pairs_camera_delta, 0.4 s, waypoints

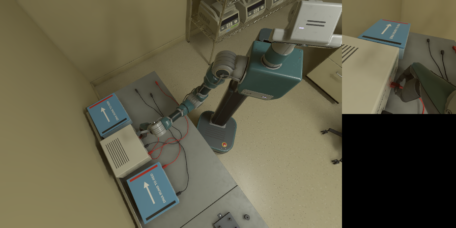R -188 142 1063, -29 68 67, -46 -71 53, 1, tips 14 36 123, 16 59 126, 7 45 62, -10 43 56, -22 42 51. Base. Camera 1077, -5 -38 -92

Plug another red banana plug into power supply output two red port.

position x=-7 y=+2 z=-1 rotation rx=-8.0 ry=+4.1 rz=-1.2 grip=-1 thumb thumb_x=+4 thumb_y=+23 thumb_z=-10 index index_x=+5 index_y=-26 index_z=-12 middle middle_x=+0 middle_y=+0 middle_z=+0 ring ring_x=+0 ring_y=+0 ring_z=+0 little little_x=+0 little_y=+0 little_z=+0 | base forward=+0 left=+0 turn_left=+0.0
